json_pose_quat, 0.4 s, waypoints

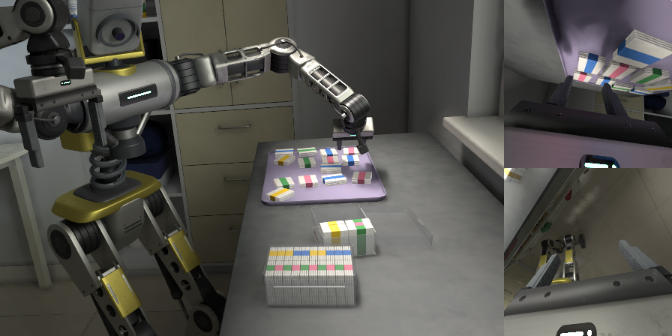R 316 -342 309, 0 0 -100, 0 -100 0, 110. L 406 526 68, -35 62 -70, -87 -49 0, 55. Base. Camera 1012 -797 518, -56 76 -33, 82 57 -8
{"right": {"position": [0.316, -0.342, 0.309], "rotation": [0.001, 1.000, 0.000, 0.000], "gripper": 0.110}, "left": {"position": [0.406, 0.526, 0.068], "rotation": [0.194, -0.796, 0.466, 0.334], "gripper": 0.055}, "base": [0.000, 0.000, 0.000]}

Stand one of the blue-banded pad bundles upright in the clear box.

{"right": {"position": [0.316, -0.341, 0.308]}, "left": {"position": [0.405, 0.526, 0.062], "gripper": 0.020}, "base": [-0.001, 0.000, 0.000]}
